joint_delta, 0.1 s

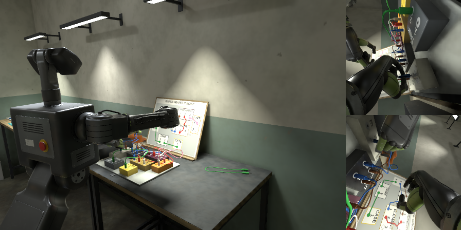R joints 87 24 -104 115 5 -74 30, 549 -13 183, 83 -35 -43, 43 90 11, 12, tips 17 28 106, 17 66 108, 6 43 74, -10 40 67, -21 39 59. L joints 49 54 -71 111 43 -20 -37, 525 118 68, 78 -8 -61, 1 99 -12, 1, tips 16 -34 107, 19 -56 108, 7 -45 63, -10 -43 56, -22 -42 51. Torso joints 396. Base. Camera -542 -820 564, 86 46 -21, 46 -89 -4

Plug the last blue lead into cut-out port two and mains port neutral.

R500500500500500500500501t500500500i500500500m500501500r500500500l500500500 L498501499500499501501499t504480487i503518487m500500500r500500501l500500501 B500500500
